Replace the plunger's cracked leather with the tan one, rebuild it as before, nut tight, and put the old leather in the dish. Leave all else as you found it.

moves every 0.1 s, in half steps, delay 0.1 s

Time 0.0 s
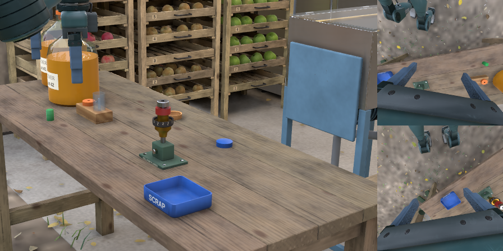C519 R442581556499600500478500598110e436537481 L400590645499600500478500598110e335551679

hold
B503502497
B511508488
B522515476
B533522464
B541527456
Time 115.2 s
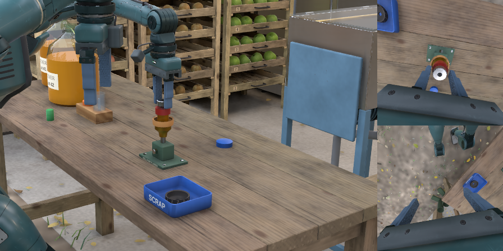C519 R459581522500600500507500600110e427545455 L481623642500600500438500579043e430560696

L500500500500394500500e499494502
L500500500500394500500
L500500500498400499460
L500500500498464499460
L500500500500546500460
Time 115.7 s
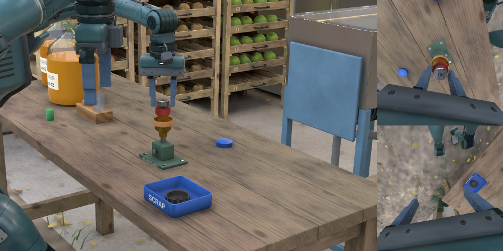C519 R459581522500600500507500600110e427544455 L481623642500600500400500503032e429560696

L500500500502594501500e500494500
L500500500500606500500
L500500500500606500500
L500500500503606500500
L500500500501606498500
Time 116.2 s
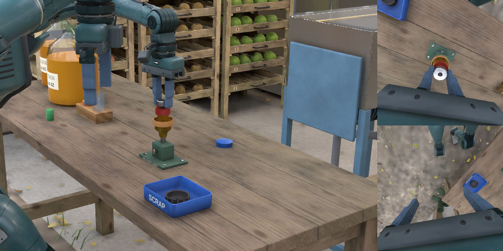C519 R459581521500600500507500600110e427544455 L481623642500600500434500575031e430560696

L499500502501606498500e501500498
L499500502500606500500
L499500502501606498500
L499500502501606498500e501500498
L499500502503606500500
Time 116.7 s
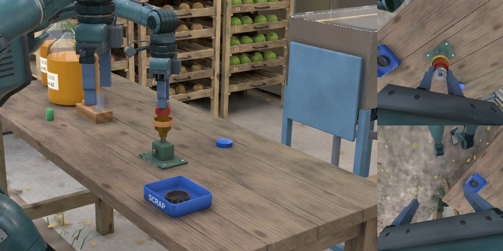C519 R459581521500600500507500600110e427544455 L481623641500600500525500597031e430560696

L499500502503608500500
L499500504503606500500e501500498
L499500504501606498500
L499500504501606498500
L500500503501606498500e501498498
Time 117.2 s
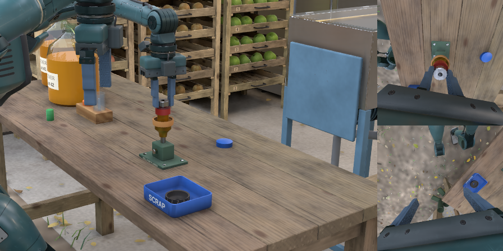C519 R459581521500600500507500600110e427544455 L481623641500600499594501533031e430560696

L500500503503606497500
L500500503503606497500
L502500504501606498500
L502500504501606498500e496494502
L502500504500606497500
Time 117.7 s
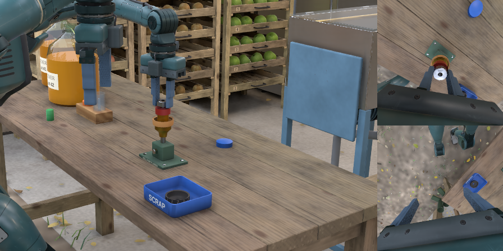C519 R459581521500600500507500600110e427544455 L481623641499600500580501441031e430561696

L502500504500606497500
L502500504500606497500
L503500503500606497500
L503500503500606497500e500498500
L503500503500604497500
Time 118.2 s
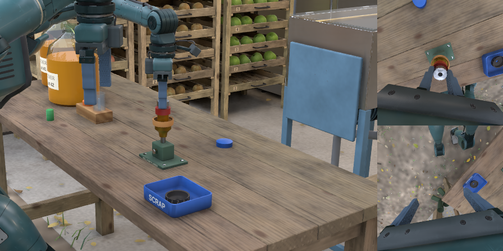C519 R459581521500600500507500600110e427545455 L481623641499600500496500400031e430561696

L502500501500602497500
L502500501498570499500
L502500501500530500500
hold
hold
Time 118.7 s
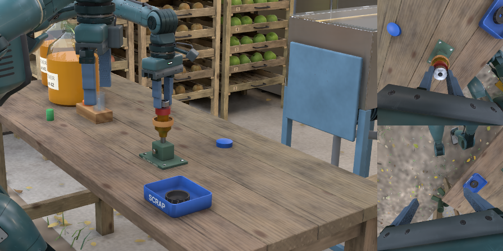C519 R459581521500600500507500600110e427544455 L481623642499600500439500420031e430561696

L502500501500500500512
hold
hold
hold
L500500500500484500500
